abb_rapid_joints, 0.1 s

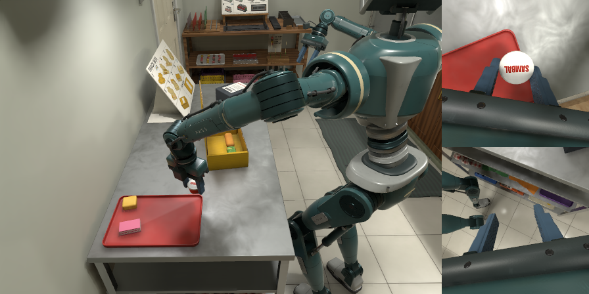R joints 67 47 -51 87 102 -91 -54, 505 -193 1019, -3 56 -83, 100 3 -2, 55. L joints 45 119 -81 101 119 -57 -97, 197 589 904, 6 -15 -99, -93 -37 0, 46. Torso joints 398. Base. Camera -419 884 1533, 68 -44 -58, -56 -83 -4
T_ROB_R: MoveAbsJ [66.6,46.9,-51.2,87.5,101.8,-91.2,-53.8], vmax, fine, tool0;
T_ROB_R: g_MoveTo 54.9;
T_ROB_L: MoveAbsJ [45.4,119.5,-81.2,100.8,118.6,-57.1,-96.6], vmax, fine, tool0;
T_ROB_L: g_MoveTo 46.1;
Set_torso [397.6];
Set_base [0.0,0.0,0.0];

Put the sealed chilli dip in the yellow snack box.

T_ROB_L: MoveAbsJ [43.9,122.8,-81.0,107.3,118.6,-52.9,-84.4], vmax, fine, tool0;
T_ROB_L: g_MoveTo 43.9;
